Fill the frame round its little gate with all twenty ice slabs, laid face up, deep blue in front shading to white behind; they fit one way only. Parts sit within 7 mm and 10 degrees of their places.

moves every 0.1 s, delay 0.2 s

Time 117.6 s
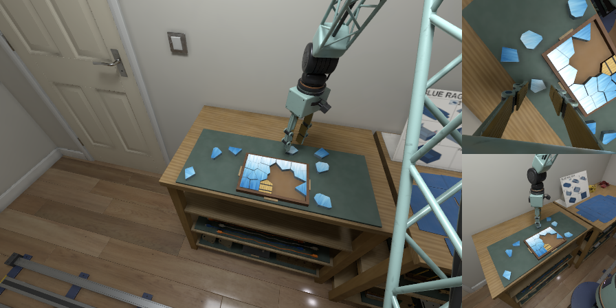C548 R568650405499600499415499447063e563474330

hold
hold
hold
R500510500
R500519500
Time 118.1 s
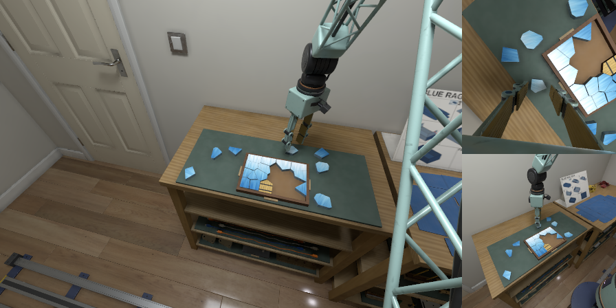C548 R568649405500600500415500447063e563474329

R501521500
R501514500
R500507500
hold
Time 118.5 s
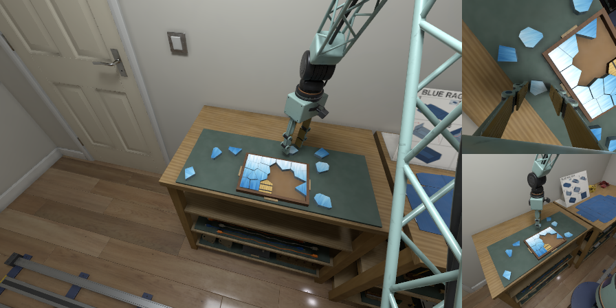C547 R568657405500600500415500447063e564478334

hold
R500500500500500500482
hold
hold
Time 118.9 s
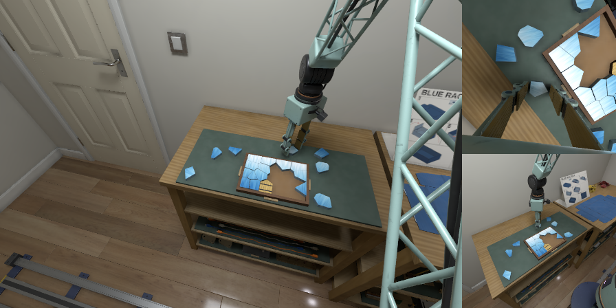C548 R568657405500600500415500447062e564478334

hold
hold
R500500500500500500493
R500500500500500500504
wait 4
R500488500
R500477500500501500500
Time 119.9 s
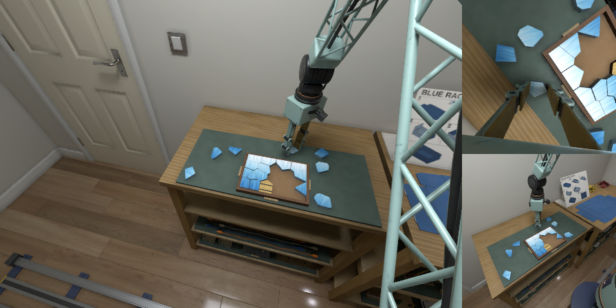C548 R568657405500600500415500447051e564478334

R498471496500507500500
R495478494500515500500
R491487489499525500500
R488495486499534500500
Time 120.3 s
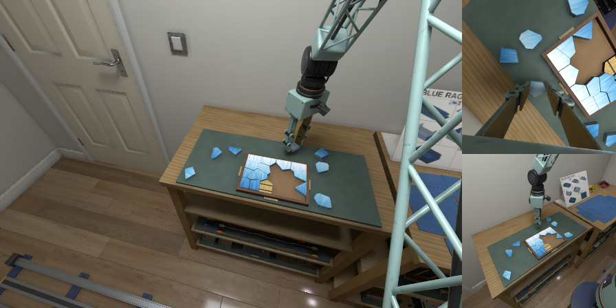C548 R568649404500600501412500453051e563473327

R486500484499538500500
R486500483500539500500
R487500483500539501500
R487500484499539501500
